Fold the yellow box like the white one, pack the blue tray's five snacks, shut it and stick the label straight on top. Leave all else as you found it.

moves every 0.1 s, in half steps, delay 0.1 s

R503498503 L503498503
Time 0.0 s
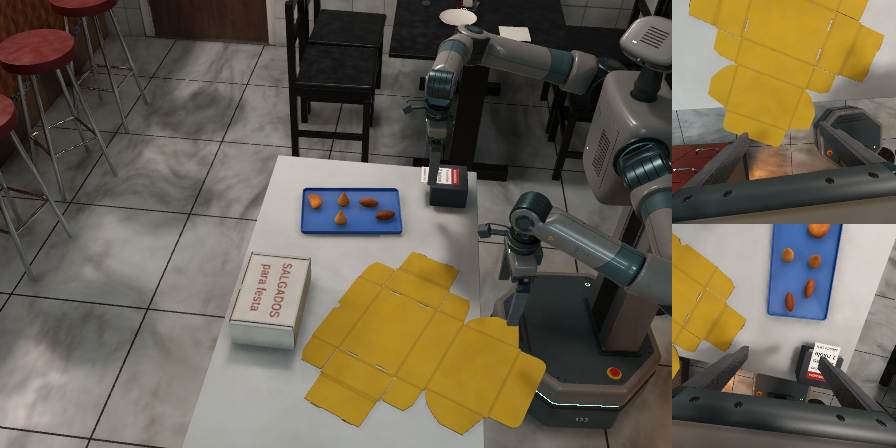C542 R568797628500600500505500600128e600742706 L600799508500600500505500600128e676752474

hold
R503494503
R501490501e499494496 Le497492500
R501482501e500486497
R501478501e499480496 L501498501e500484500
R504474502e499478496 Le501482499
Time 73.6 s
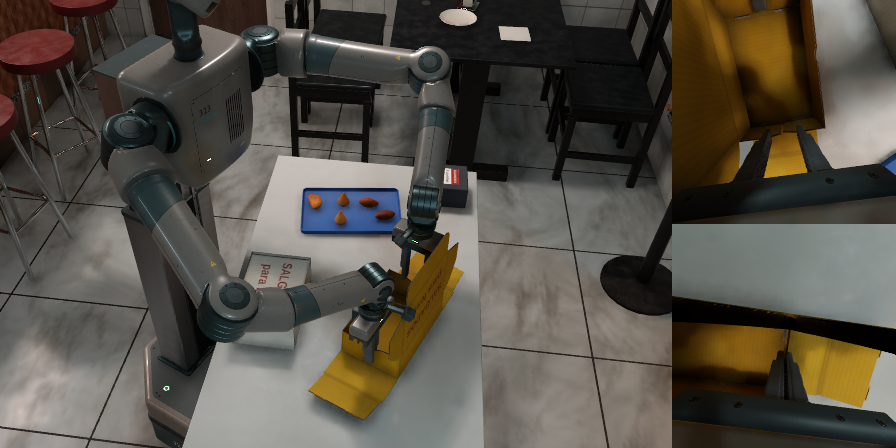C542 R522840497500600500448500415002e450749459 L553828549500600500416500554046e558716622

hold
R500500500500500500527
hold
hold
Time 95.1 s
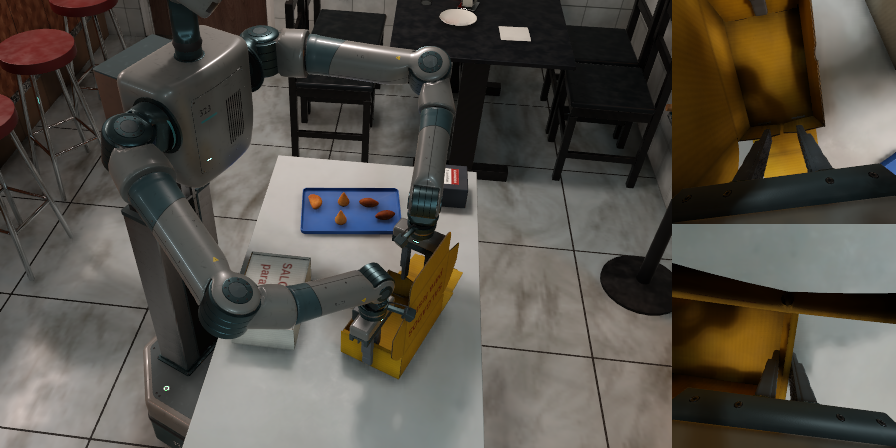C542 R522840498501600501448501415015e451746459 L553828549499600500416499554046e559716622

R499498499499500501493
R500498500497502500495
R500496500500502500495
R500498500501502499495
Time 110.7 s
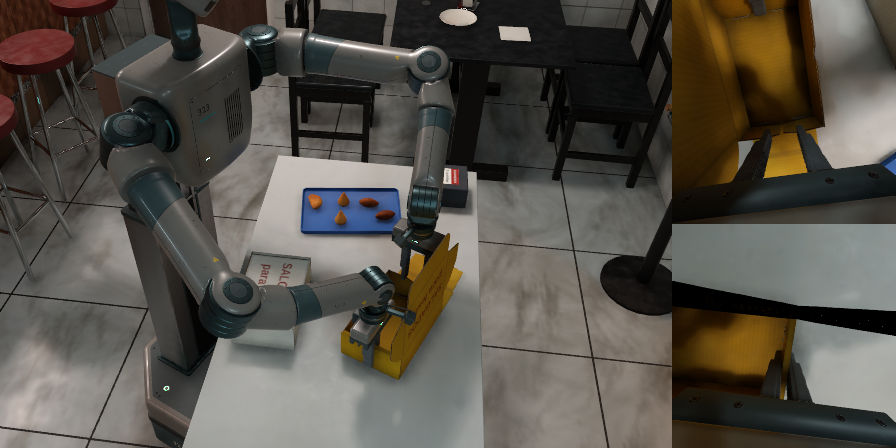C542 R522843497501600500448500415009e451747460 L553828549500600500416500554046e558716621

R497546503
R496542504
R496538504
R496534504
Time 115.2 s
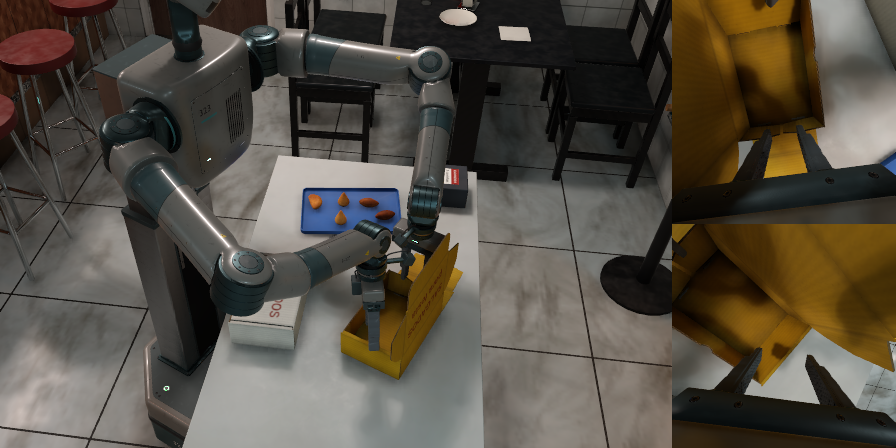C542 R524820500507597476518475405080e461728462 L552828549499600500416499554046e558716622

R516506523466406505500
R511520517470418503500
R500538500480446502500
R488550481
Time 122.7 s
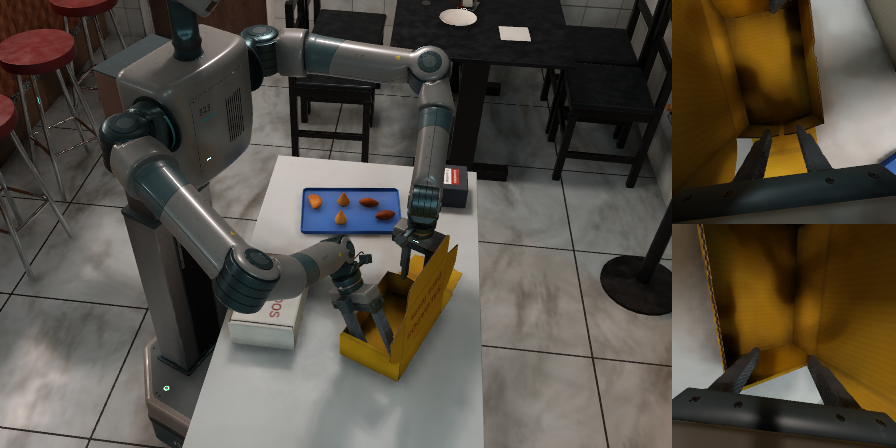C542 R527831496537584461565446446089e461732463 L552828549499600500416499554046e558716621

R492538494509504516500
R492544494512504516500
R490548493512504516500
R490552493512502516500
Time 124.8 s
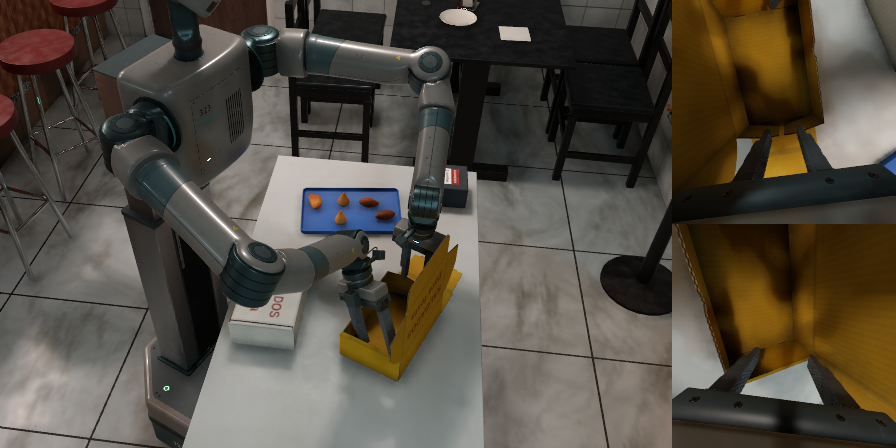C542 R527826496524590464561457434098e462727463 L552828549499600500416499554046e559716621

R497488500525566501500e496512498
R497492500530580499465e494514497
R496492501533588497500e487520493
R496492501533590497491e481522488
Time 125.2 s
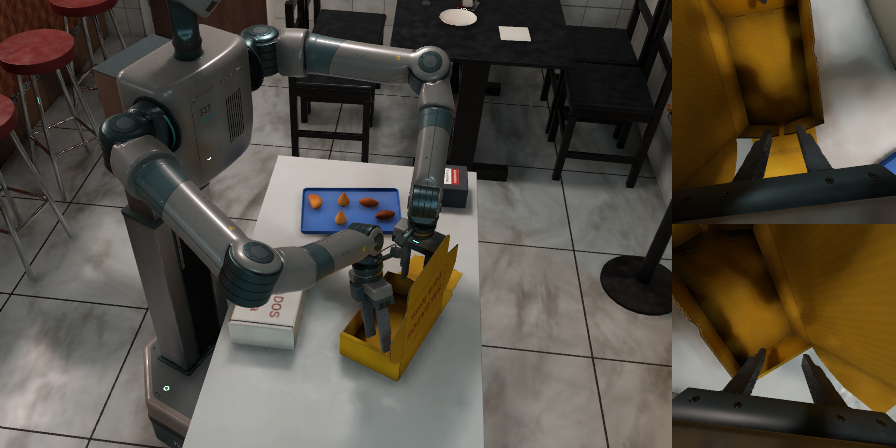C542 R527823497511595471530469410059e461729462 L552828549499600500416499554046e559716622

R496492501534590498500e479522487
R497496500534590498500
R497498500534590498500
R497504500533584497500
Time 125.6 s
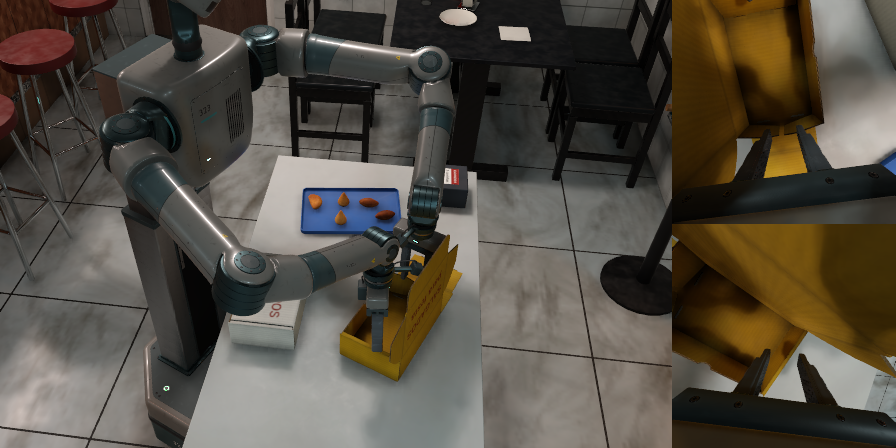C542 R526822497501599488478488403050e456733459 L552828549499600500416499554046e559716622

R497536500523558498500
R497572500511530497500
R499590501e501550516
R500582500500502500482 L498520504
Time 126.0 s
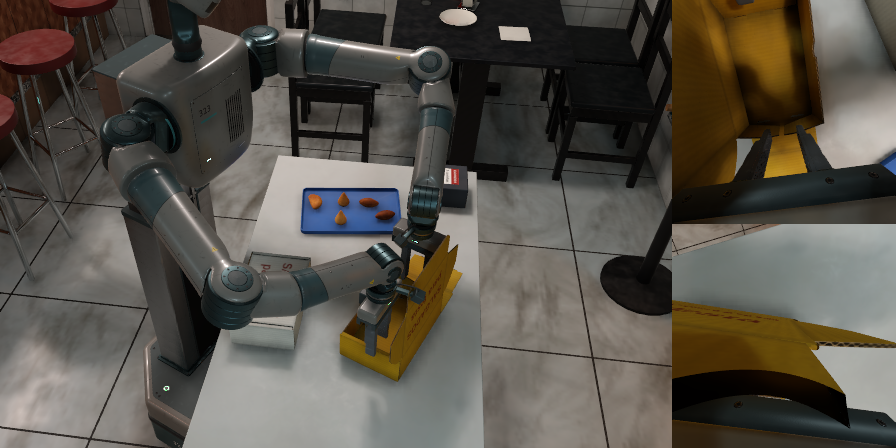C542 R526829497500600500448500415050e453741459 L552828549499600500416499554046e559716622

R499554496 L498506504
R496528493500498500478 L498490504
R492508488499498499500 L500470503
R490498493499500499482 L496454501496498498500
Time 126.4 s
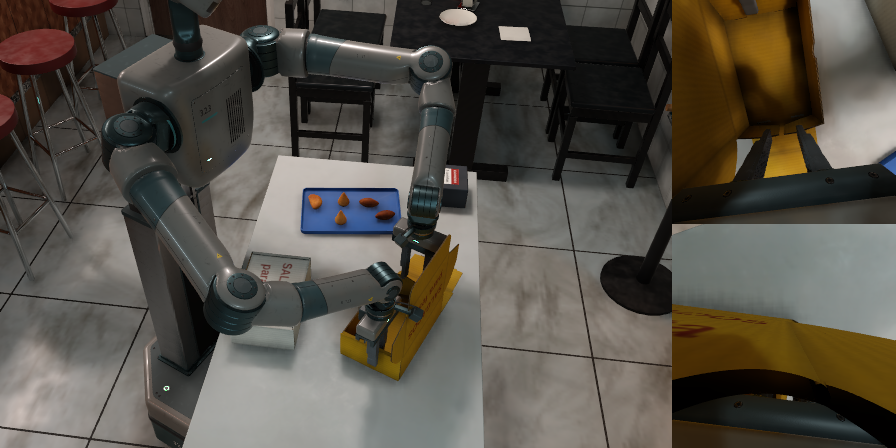C542 R525838496500600500447500415018e453744460 L553827549499600501416499554047e559715622

R490496493 L483446497489482500500
L465450492477462499460e506470538
R497498500500500500500 L445460480466442502460e510508560
Re503502503 L433466467458428502460e509562574
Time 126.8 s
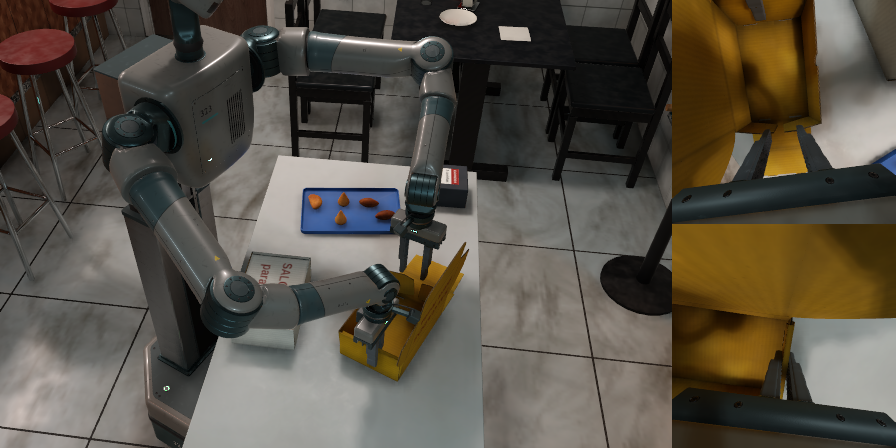C542 R524838494500600500447500415009e451744459 L550819549500600495411503546039e559710627

L425476453453420503500e505628575
L425482441452416501500e494652549
L428490436450414500500e484650515
L428492433449414501500
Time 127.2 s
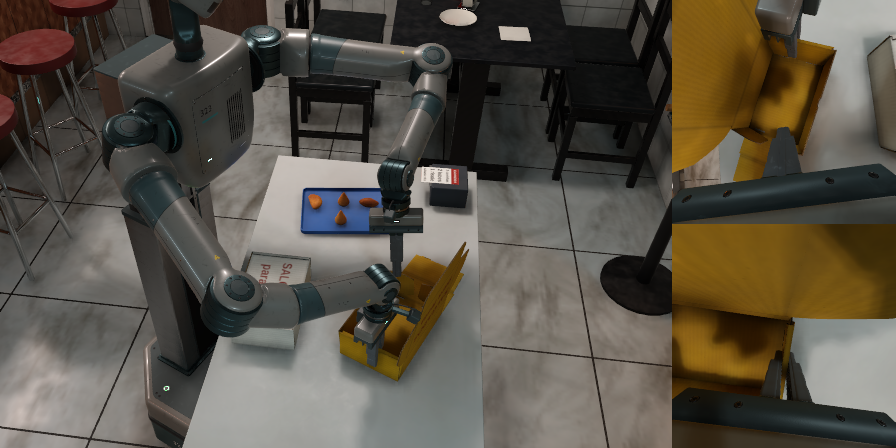C542 R524838494500600500447500415009e452744459 L539815542507595471400508503000e560725638

L426492430449416501500
L423492430449416501500
L424490431448416500500
L427492431450416500500e415638390
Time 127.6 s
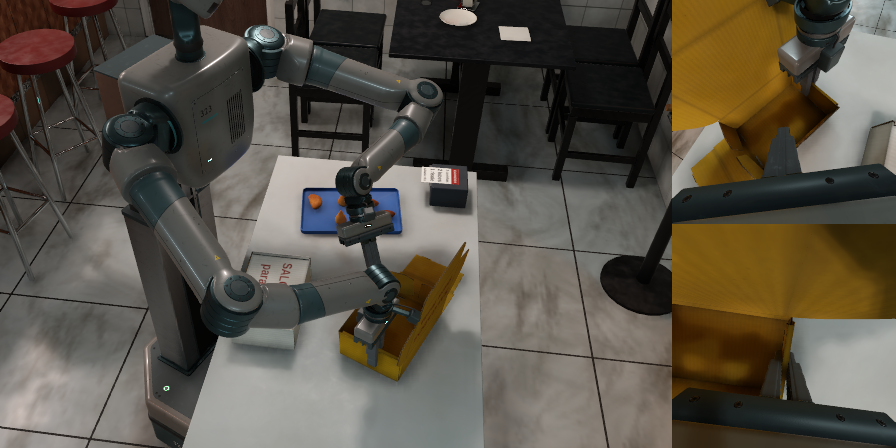C542 R524838494500600500447500415009e452744459 L527813530526584453412501453000e555748632

L434502425453424500500e406624383
L444514415462436500500e401602384
L461530413475460499500e416570403
L478538413487480498500e438540426
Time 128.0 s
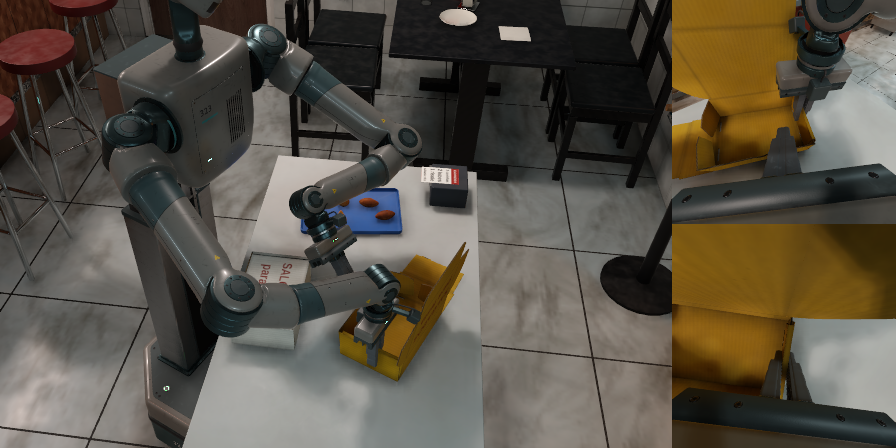C542 R524838494500600500447500415009e452744459 L514814515551570450445481419000e536773609

L492536433e463516452
L498528455
L501514477
hold
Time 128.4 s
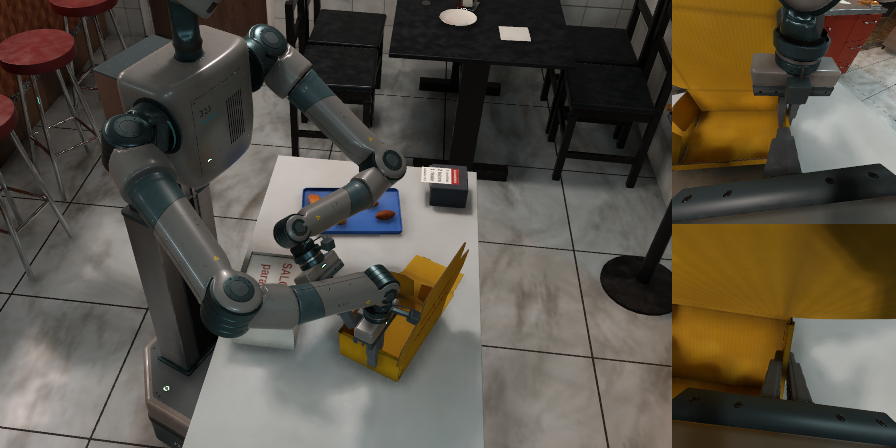C542 R524838494500600500447500415009e452744459 L512820504554568450450479416000e531776602

hold
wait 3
R498496504 L498498504
R498494504
hold
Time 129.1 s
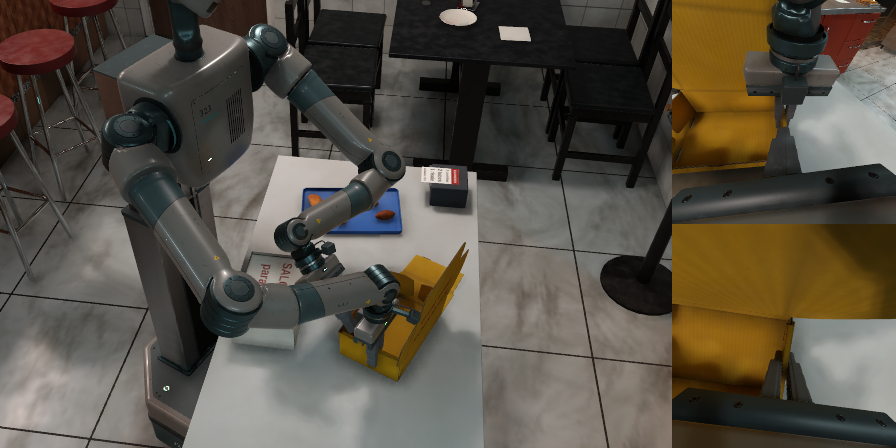C542 R524838494500600500447500415009e452744459 L513820503554568450449479417000e531776602

hold
hold
R500504503 L501502507
R500512503 L503508509
R498518504 L503516509
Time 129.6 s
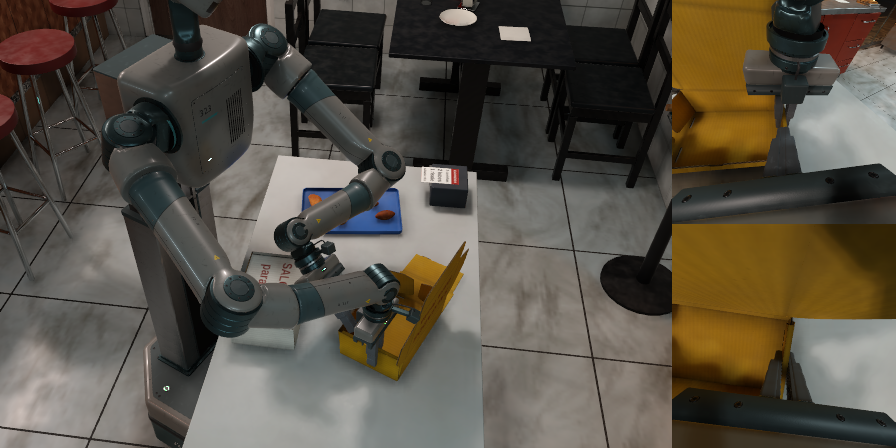C542 R524838494500600500447500415009e452744459 L513821503554568450449479417000e531776602

R497522503 L501520504
R497530503 L501524501
R497538503 L501526501
R497546503 L501526501
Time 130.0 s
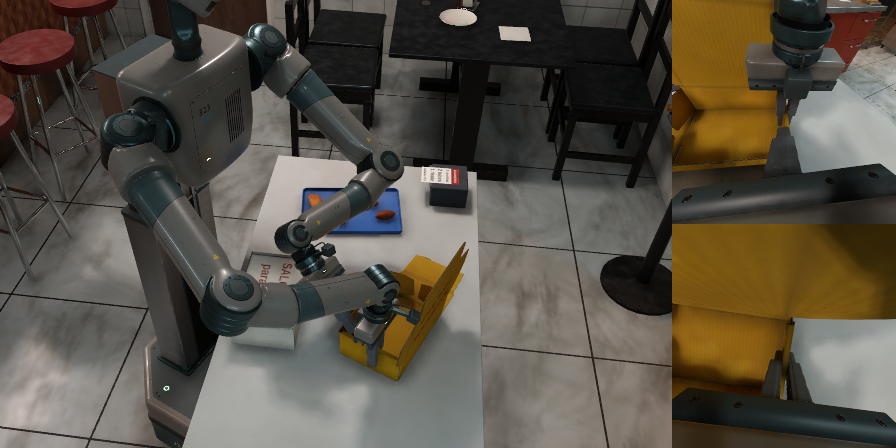C542 R524838494500600500447500415009e452744460 L513824504554568450449479417000e530778604

R497554503 L501530501
R497556503 L501532501e499506501
R497556503 L501534501
L501534501
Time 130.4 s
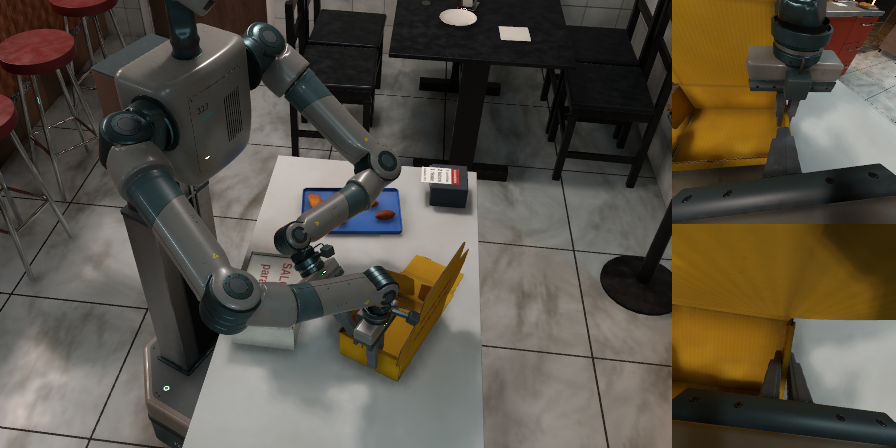C542 R525841494501600499447500415010e452746460 L513824504555566448449478417000e530778604

R496542504
hold
hold
R496524504 L501510501
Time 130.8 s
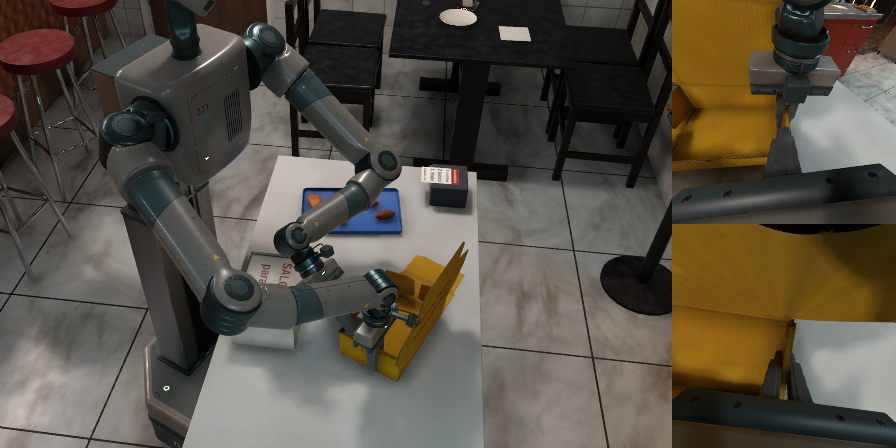C542 R525843494501600499447500415009e452747461 L513825504555565448449477417000e530778604

R496512504 L501486501
R496502504 L501466501e512478489
R496496504501500501510 L501448504507504502500e519468488
R496494504501500501507 L498440518513518499500e538448503
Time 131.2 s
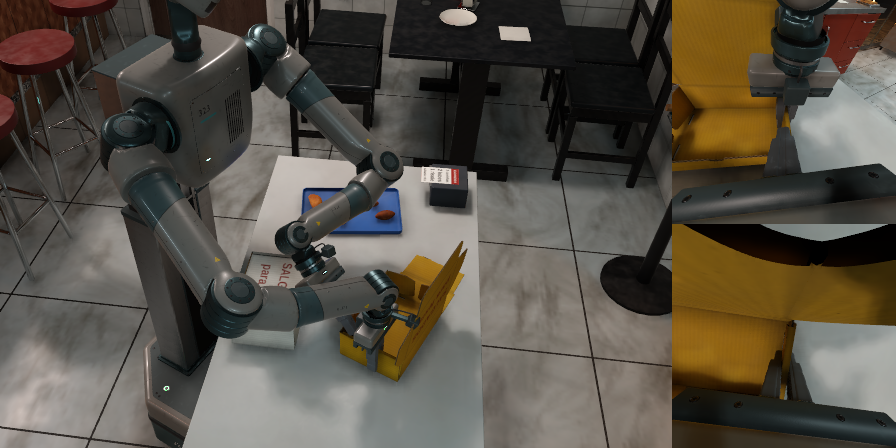C542 R525843494501600499447500415009e452747460 L513823504554567450449479417000e531777604

L497440541524538496500e560428526
L508448564537560495500e585400552
L523458577548574496514e597378574
L549480583554582496500e596368590
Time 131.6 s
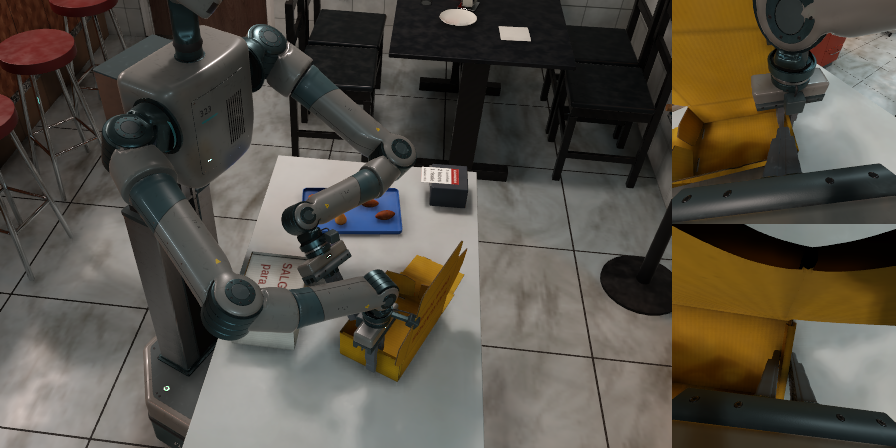C542 R524842494500600500447500415016e451747460 L514813511543574449430492429002e544761609

L566498584554586496530e582366596
L578512583554586496500
L581516583554586496523
L583516582555586497500
